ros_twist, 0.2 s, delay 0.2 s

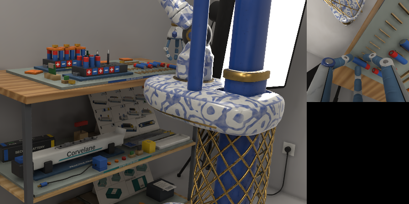R 370 -256 936, -1 1 -100, 100 5 -1, 30, tips 0 -23 147, 20 12 147, -20 12 147. Base. Camera -839 1209 1186, 65 -72 -24, -73 -68 5

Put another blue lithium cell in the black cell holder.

twist: {linear: {x: 0.000, y: 0.000, z: 0.000}, angular: {x: 0.00, y: 0.00, z: 0.00}}
gripper: {position: 0.030}
thumb: {thumb_x: 0.000, thumb_y: 0.000, thumb_z: 0.000}
index: {index_x: 0.000, index_y: 0.000, index_z: 0.000}
middle: {middle_x: 0.000, middle_y: 0.000, middle_z: 0.000}
cmd_vel: {linear: {x: 0.000, y: 0.000}, angular: {z: 0.00}}
